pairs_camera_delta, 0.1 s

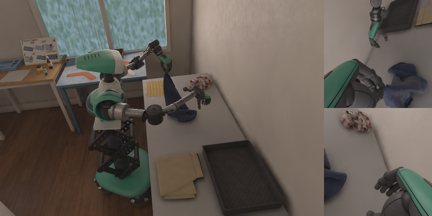R 286 -19 1575, 7 77 63, 55 -56 62, 46, tips 15 18 124, 21 78 126, 4 79 125, -12 78 122, -27 81 109. L 30 -277 1663, 7 77 63, -80 -33 50, 0, tips 16 -47 121, 22 -58 126, 5 -50 122, -12 -50 122, -28 -52 109. Base. Camera 1173, -6 -78 -62

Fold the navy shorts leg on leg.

R: position x=-7 y=-3 z=+14 rotation rx=+0.1 ry=-0.1 rz=+0.0 grip=-7 thumb thumb_x=+0 thumb_y=+9 thumb_z=-1 index index_x=+0 index_y=-5 index_z=+0 middle middle_x=+0 middle_y=-1 middle_z=+0 ring ring_x=+0 ring_y=+0 ring_z=+0 little little_x=+0 little_y=-1 little_z=+0 | L: position x=-26 y=+18 z=+26 rotation rx=+0.0 ry=-2.0 rz=-0.7 thumb thumb_x=+3 thumb_y=-18 thumb_z=-9 index index_x=-2 index_y=+18 index_z=-7 middle middle_x=-1 middle_y=+1 middle_z=+0 ring ring_x=+0 ring_y=+0 ring_z=+0 little little_x=+0 little_y=+0 little_z=+0
